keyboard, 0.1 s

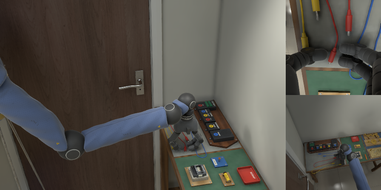R 155 1087 1220, 0 100 0, 99 0 14, 21, tips 0 -23 159, 15 21 160, -15 21 160. Base. Camera 1092, -2 54 84, 100 4 0

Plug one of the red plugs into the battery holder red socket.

> f1 e1
